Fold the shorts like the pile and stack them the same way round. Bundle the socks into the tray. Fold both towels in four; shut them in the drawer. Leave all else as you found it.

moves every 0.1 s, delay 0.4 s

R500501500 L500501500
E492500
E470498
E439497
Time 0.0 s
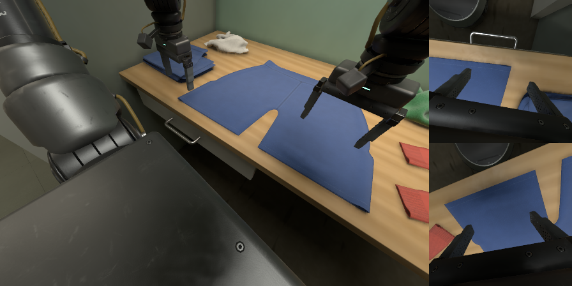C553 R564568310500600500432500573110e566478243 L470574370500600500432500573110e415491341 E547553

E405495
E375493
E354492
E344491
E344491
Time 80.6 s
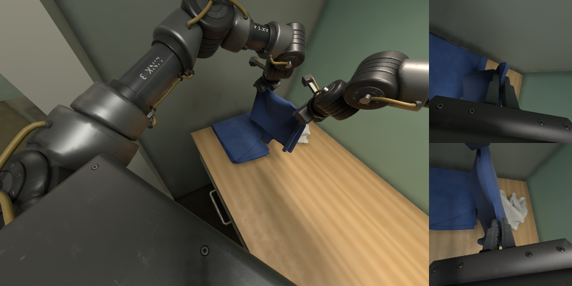C552 R578601368509574567577452542007e608528277 L554601412509573567577452542007e494528347 E532552

R503506526 L507507528502501498500
R504507526502502499500 L506507529503501498500
R503506525503501498500 L507507528
R503505520503501498500 L504507524503500499500
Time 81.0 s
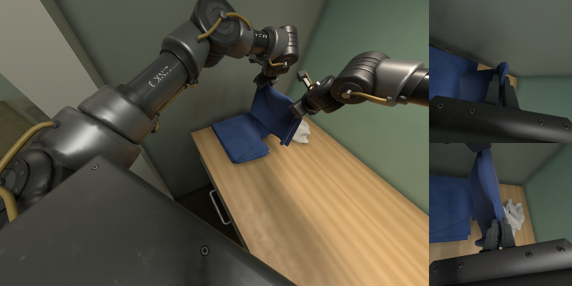C552 R580602379512571569576449539006e602533282 L557602424512571569577449539007e498535347 E532552

R502504514 L505504516502501499500e521535484
R501502507 L504500507502501499500e511520490
L502498502e505508497
L500499500e500502499
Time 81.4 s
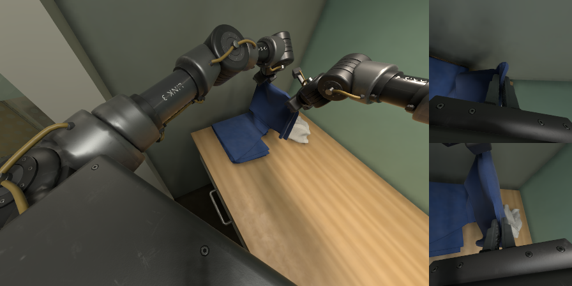C552 R581605390514569571576446537006e596538287 L559605435514569571576447537007e507550342 E532552

L499500500501500500500
L500500500
hold
hold
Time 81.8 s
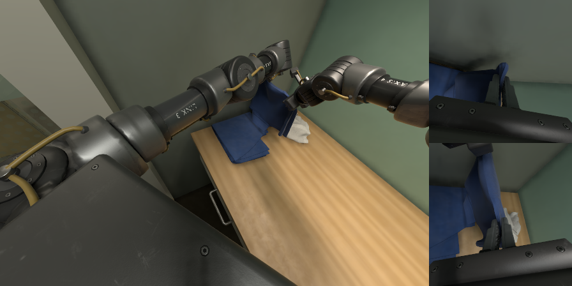C552 R582606393515568572576446536006e594539288 L560606438515568572576446536007e509555340 E532552

hold
hold
R500500499
R500500499
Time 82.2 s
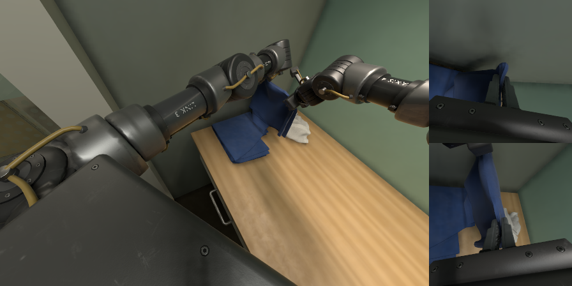C552 R582606393515568572576446536006e594539288 L560606438515568572576446536007e509554340 E532552

hold
hold
hold
hold
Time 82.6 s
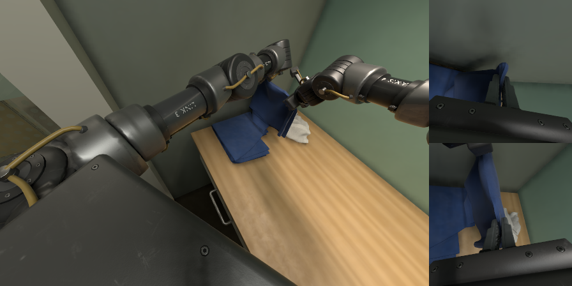C552 R582606392515568572576446536006e594539288 L560606438515568572576446536007e509554341 E532552

hold
hold
hold
hold
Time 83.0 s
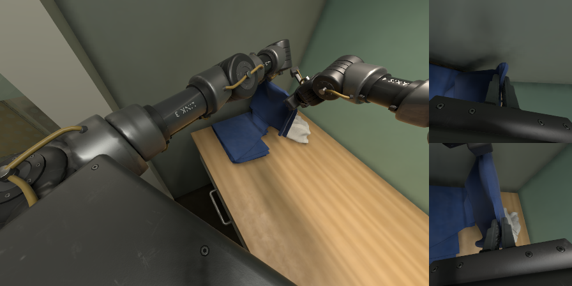C552 R582605392515568572576446536006e594539288 L560606438515568572576446536007e509554341 E532552

hold
hold
hold
hold
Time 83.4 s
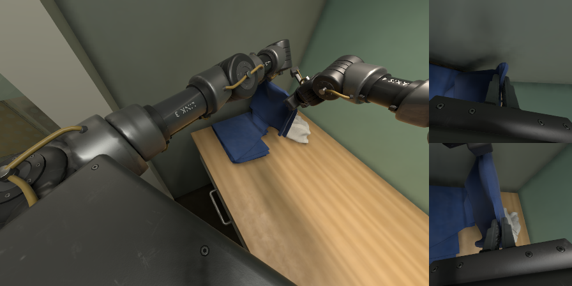C552 R582606392515568572576446536006e594539288 L560606438515568572576446536007e509554341 E532552

hold
hold
hold
hold
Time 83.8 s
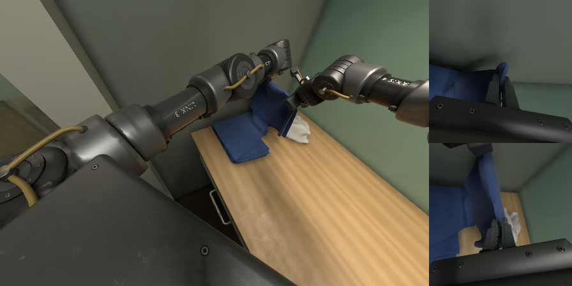C552 R582606392515568572576446536006e594539288 L560606438515568572576446536007e509554341 E532552

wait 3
R500496499500501499500 L502495500501500498500e502503497
R500493498500501498500 L500494500e502502498
R501490499500501496500 L497496501501500498500e491492507
R501490499500502495500e495495501 L498493501502500497500e478483519
R501491500500502495500e490492503 L501489501503500496500e475483521
R501494500499502495500e489493504 L502489501502500495500e480490516
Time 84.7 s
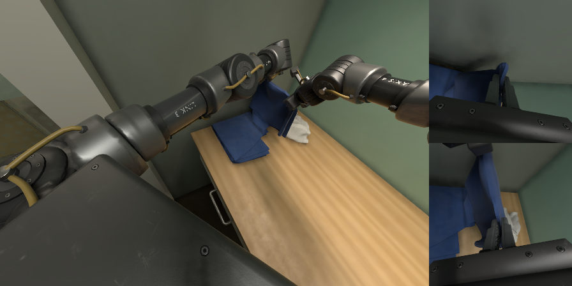C552 R582605392516568572576445536006e593538288 L561604438516567572575444535007e510554340 E532552

R503497500499503494500 L503496501502500496500
R504500500500503495500 L504499501502500495500
R505506501501502495500 L506506501502500496500
R505511501501500496500 L505511503502500496500
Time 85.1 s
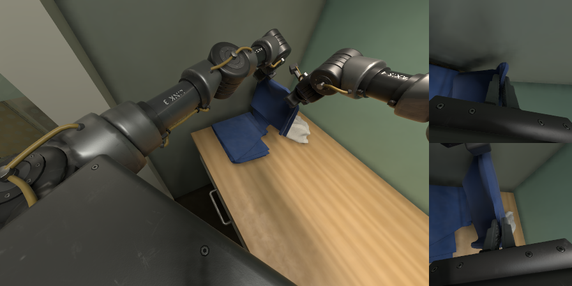C552 R582601392521567571573441534006e590535288 L560602438518565574573441534007e502549346 E532552

R503514501500500497500 L504515501
R502514499500501498500 L500514501502500498500
R497513498 L498513499
R493513496500501499500 L494512497
